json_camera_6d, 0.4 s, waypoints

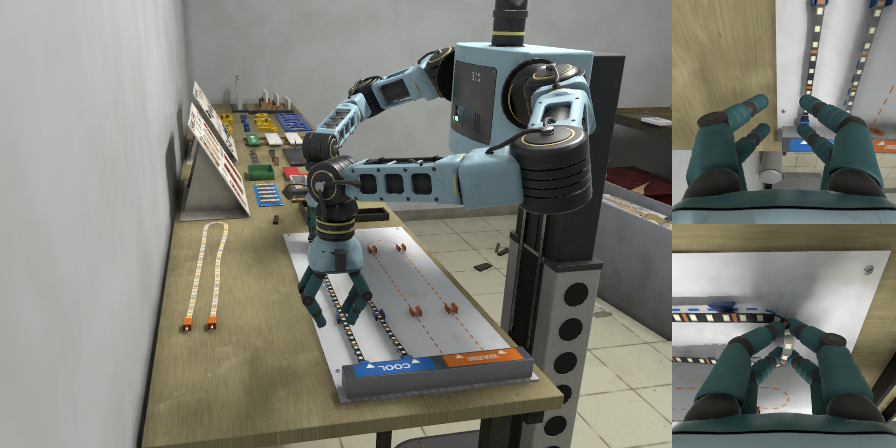R -37 29 1463, 0 94 34, -20 -33 92, 0, tips 19 -2 131, 19 7 133, -19 4 132, -19 -5 132. L -3 143 964, -1 94 33, 98 -6 20, 31, tips 19 23 131, 19 -24 131, -19 -24 131, -19 24 131. Base. Camera 542, 1 -94 -33
{"right": {"position": [-0.037, 0.029, 1.463], "rotation": [-0.980, 0.066, -0.189, -0.201, -0.329, 0.923], "gripper": 0.000, "thumb": [0.019, -0.002, 0.131], "index": [0.019, 0.007, 0.133], "middle": [-0.019, 0.004, 0.132], "ring": [-0.019, -0.005, 0.132]}, "left": {"position": [-0.003, 0.143, 0.964], "rotation": [-0.209, -0.328, 0.921, 0.978, -0.056, 0.201], "gripper": 0.031, "thumb": [0.019, 0.023, 0.131], "index": [0.019, -0.024, 0.131], "middle": [-0.019, -0.024, 0.131], "ring": [-0.019, 0.024, 0.131]}, "base": [0.000, 0.000, 0.000]}

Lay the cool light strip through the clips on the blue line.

{"right": {"position": [-0.038, 0.035, 1.465], "rotation": [-0.980, 0.074, -0.184, -0.198, -0.328, 0.924], "gripper": 0.021, "thumb": [0.019, -0.021, 0.131], "index": [0.019, 0.019, 0.131], "middle": [-0.019, 0.019, 0.131], "ring": [-0.019, -0.020, 0.131]}, "left": {"position": [-0.003, 0.142, 0.964], "rotation": [-0.203, -0.332, 0.921, 0.979, -0.051, 0.197], "gripper": 0.031, "thumb": [0.019, 0.024, 0.131], "index": [0.019, -0.024, 0.131], "middle": [-0.019, -0.025, 0.131], "ring": [-0.019, 0.024, 0.131]}, "base": [0.000, 0.000, -0.001]}
